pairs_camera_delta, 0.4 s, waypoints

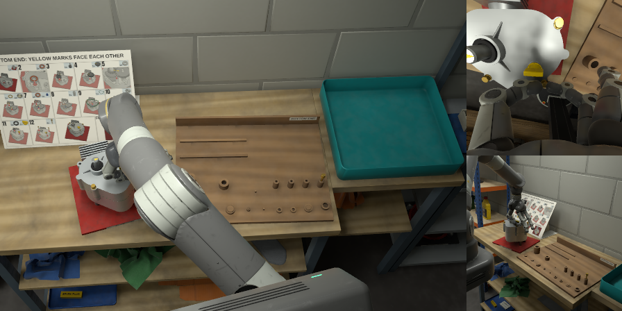R -271 55 1469, -5 54 84, 95 -25 21, 5, tips 0 -15 158, 30 105 171, 0 13 160, -30 105 171. Base. Camera 1441, 4 -54 -84

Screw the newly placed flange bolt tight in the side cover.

position x=-1 y=+0 z=+1 rotation rx=+2.1 ry=-24.5 rz=-38.9 grip=+6 thumb thumb_x=+0 thumb_y=-2 thumb_z=+0 index index_x=+0 index_y=+2 index_z=-1 middle middle_x=+0 middle_y=+2 middle_z=+0 ring ring_x=+0 ring_y=+1 ring_z=+0 | base forward=+0 left=+0 turn_left=+0.0
